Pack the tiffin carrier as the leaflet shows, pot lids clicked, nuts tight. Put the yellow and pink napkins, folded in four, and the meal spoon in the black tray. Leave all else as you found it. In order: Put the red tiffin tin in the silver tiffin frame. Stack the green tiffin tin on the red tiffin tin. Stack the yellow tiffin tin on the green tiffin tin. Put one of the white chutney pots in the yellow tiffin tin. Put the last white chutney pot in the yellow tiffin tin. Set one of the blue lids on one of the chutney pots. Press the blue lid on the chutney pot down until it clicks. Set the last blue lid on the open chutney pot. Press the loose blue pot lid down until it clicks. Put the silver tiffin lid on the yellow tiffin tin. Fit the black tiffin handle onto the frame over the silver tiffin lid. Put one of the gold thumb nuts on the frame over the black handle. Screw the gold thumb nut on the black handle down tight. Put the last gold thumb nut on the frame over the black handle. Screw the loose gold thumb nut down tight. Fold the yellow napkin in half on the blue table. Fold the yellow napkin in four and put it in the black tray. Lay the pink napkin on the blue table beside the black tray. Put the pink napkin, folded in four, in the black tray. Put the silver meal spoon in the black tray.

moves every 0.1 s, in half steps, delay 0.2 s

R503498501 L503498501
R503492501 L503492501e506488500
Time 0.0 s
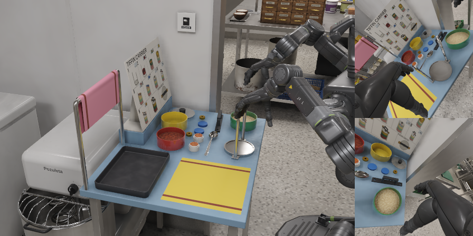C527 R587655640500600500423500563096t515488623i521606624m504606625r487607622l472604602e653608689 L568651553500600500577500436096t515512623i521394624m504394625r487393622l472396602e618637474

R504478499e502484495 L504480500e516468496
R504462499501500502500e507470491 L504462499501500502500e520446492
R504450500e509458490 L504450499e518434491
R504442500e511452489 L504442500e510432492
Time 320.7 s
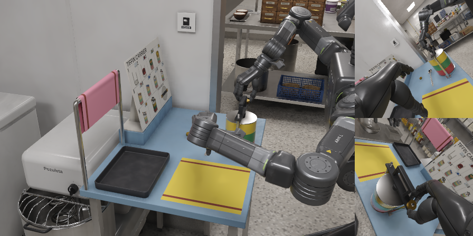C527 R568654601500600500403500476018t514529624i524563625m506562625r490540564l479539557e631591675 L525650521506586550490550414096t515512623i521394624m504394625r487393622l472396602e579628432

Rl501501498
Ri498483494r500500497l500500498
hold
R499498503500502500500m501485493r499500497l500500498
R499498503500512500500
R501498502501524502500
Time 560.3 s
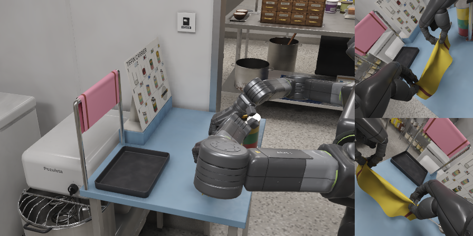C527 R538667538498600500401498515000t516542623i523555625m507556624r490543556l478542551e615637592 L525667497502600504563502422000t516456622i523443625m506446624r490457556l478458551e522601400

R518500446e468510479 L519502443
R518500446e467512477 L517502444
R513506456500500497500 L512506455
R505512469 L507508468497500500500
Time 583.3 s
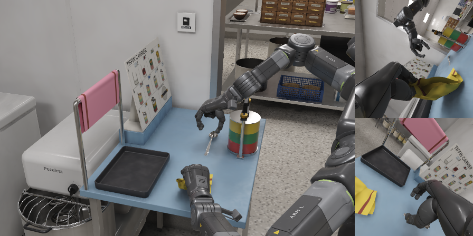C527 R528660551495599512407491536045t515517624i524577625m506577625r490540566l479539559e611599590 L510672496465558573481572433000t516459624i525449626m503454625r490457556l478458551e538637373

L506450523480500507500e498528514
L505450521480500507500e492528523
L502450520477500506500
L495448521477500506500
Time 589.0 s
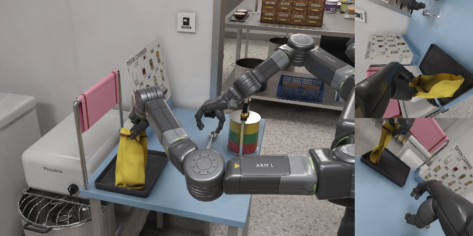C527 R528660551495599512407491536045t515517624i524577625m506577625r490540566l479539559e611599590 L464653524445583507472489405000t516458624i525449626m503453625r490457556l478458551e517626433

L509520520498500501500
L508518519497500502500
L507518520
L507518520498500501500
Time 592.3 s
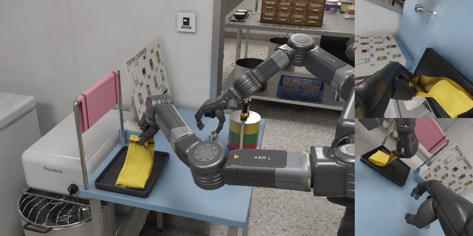C527 R528660552495599512407491536045t515517624i524577625m506577625r490540566l479539559e611599590 L468668540443582502473483405000t516458624i525449626m503453625r490457556l478458551e520630449

L508510519
L509508520
L508506519
L509504520502500499500
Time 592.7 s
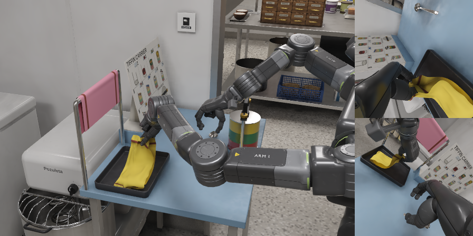C527 R528660552495599512407491536045t515517624i524577625m506577625r490540566l479539559e611599590 L470671545443582502472483405000t516458624i525449626m503453625r490457556l478458551e522631453

L508504521
L508502521503500500500
L508502521
L509502520503500500500
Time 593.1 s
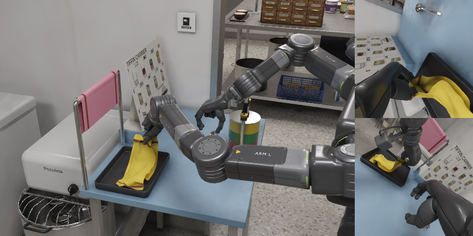C527 R528660552495599512407491536045t515517624i524577625m506577625r490540566l479539559e611599590 L471672550444583502472484405000t516458624i525449626m503453625r490457556l478458551e524631458

L509500520
L509500520502500499500
L509498520502502499500
L507498517
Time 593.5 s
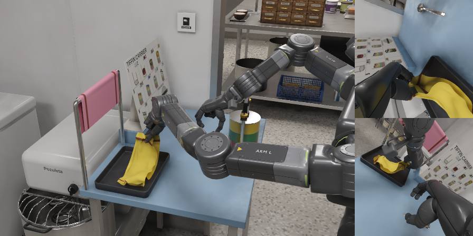C527 R528660552495599512407491536045t515517624i524577625m506577625r490540566l479539559e611599590 L473673554444583503472485405000t516458624i525449626m503453625r490457556l478458551e526631463

L505498511503500500500
L505500507
L503500500
L502498499
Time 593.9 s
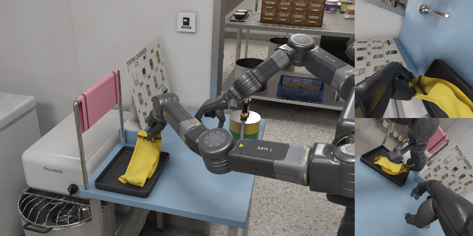C527 R528660552495599512407491536045t515517624i524577625m506577625r490540566l479539559e611599590 L474673558444583505472486405000t516458624i525449626m503453625r490457556l478458551e527631466

hold
hold
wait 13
R507490503 L504498502
R510482508 L507498510
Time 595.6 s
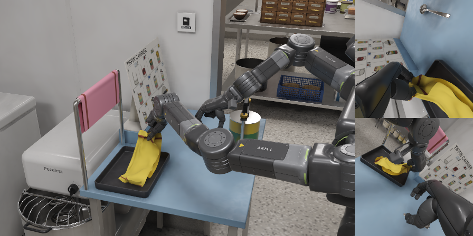C527 R528660552495599512407491536045t515517624i524577625m506577625r490540566l479539559e611599590 L474673558444583505472487405000t516458624i525449626m503453625r490457556l478458551e528631466

R515472514 L511498516502500499500
R520466518 L512498521
R521462520 L512498521
R521464520 L513498522503500500500e515486529
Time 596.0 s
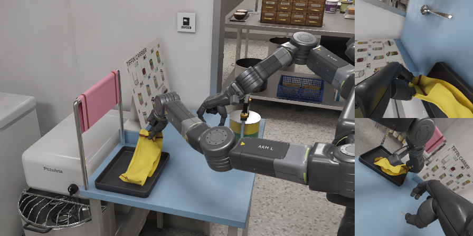C527 R531655555495599512407491537045t515517624i524577625m506577625r490540566l479539559e616597592 L475674562445583505472487405000t516458624i525449626m503453625r490457556l478458551e530630470

R520466518 L512498521
R521464517 L510496522
R521464517 L510500522502500499500
R520464518 L512498521
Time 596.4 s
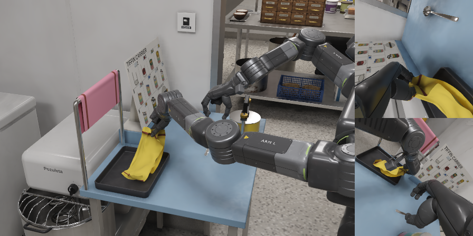C527 R535648559495599512407491537045t515517624i524577625m506577625r490540566l479539559e622594594 L477674567445583506472488405000t516458624i525449626m503453625r490457556l478458551e534628475

R519468516 L510498518
R515472514 L509498516503500500500
R510478508 L508498511
R508484504 L505496504
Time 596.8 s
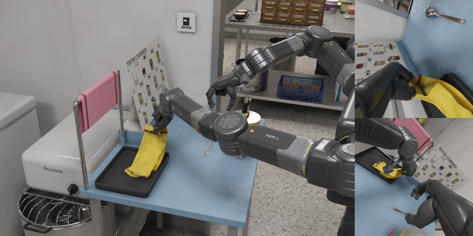C527 R539641563495599512407491536045t515517624i524577625m506577625r490540566l479539559e628593596 L479674572445583507472489405000t516458624i525449626m503453625r490457556l478458551e540626483

L504496499
R502496499
R500496497
hold
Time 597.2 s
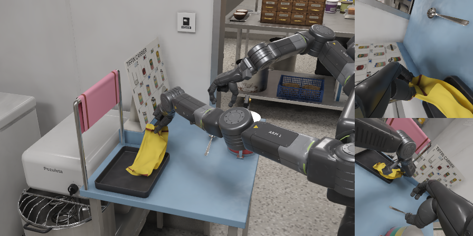C527 R540640564495599512407491536045t515517624i524577625m506577625r490540566l479539559e629592596 L479674573445583507472490405000t516458624i525449626m503453625r490457556l478458551e542625485

hold
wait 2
R500498493
hold
hold
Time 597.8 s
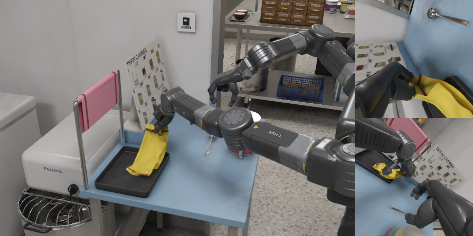C527 R540639564495599512407491537045t515517624i524577625m506577625r490540566l479539559e629592596 L479674573445583507472490405000t516458624i525449626m503453625r490457556l478458551e542625485

hold
R500498497 L499494491502500499500
L497494485506500498500e459510458
L494494475508500497500e444516437
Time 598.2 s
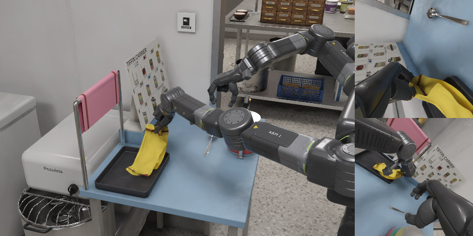C527 R540639564495599512407491536045t515517624i524577625m506577625r490540566l479539559e629592596 L479674573445583507472490405000t516458624i525449626m503453625r490457556l478458551e542625485

L493496466508500497500
L493490469510500498500
L494490470510500498500
L494494470509500496500
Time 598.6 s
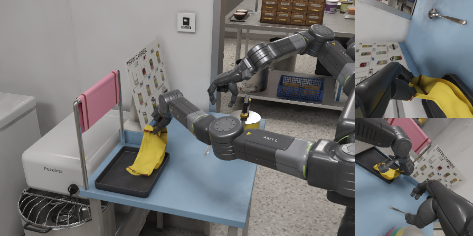C527 R539640563495599512407491536045t515517624i524577625m506577625r490540566l479539559e629592596 L478673569446584512472495404000t516458624i525449626m503453625r490457556l478458551e531628471

L494496470509500496500
L492498471512500496500
L491498470512500496500
L491502470514500495500
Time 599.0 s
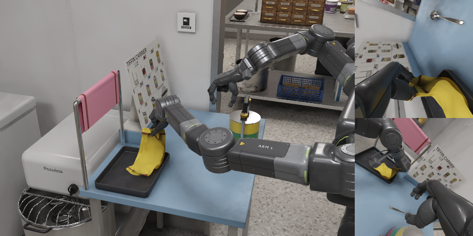C527 R540639564495599512407491536045t515517624i524577625m506577625r490540566l479539559e629592596 L476672564448584518472503404000t516458624i525449626m503453625r490457556l478458551e525631462

L492502471514500495500
L492504471514500495500
L492504471515500497500
L491506470515500497500
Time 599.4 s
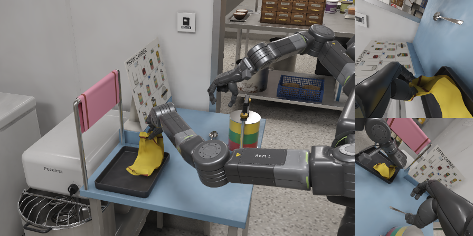C527 R539639563495599512407491536045t515517624i524577625m506577625r490540566l479539559e629592596 L474673558451583526472513405000t516458624i525449626m503453625r490457556l478458551e522636452

L491506470512500496500
L492506471512500496500e496518466
L493506473514500495500e497518468
L494510475514500495500
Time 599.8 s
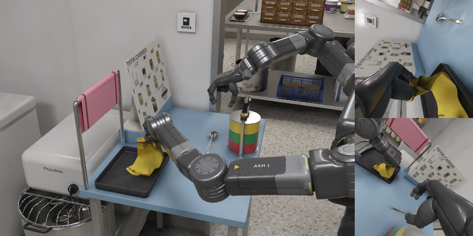C527 R539639563495599512407491536045t515517624i524577625m506577625r490540566l479539559e629592596 L472674553453582534473523407000t516458624i525449626m503453625r490457556l478458551e521640444

L493510476514502495500
L494512477514502495500
L494512477515500497500
L496512481515500497500
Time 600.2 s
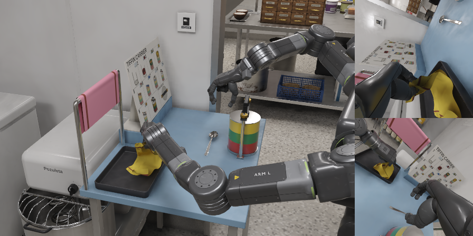C527 R539639563495599512407491536045t515517624i524577625m506577625r490540566l479539559e629592596 L471677548456579542473533410000t516458624i525449626m503453625r490457556l478458551e522646438

L496512481514500495500
L496514481512500496500
L496516483512500496500
L496516483514500495500
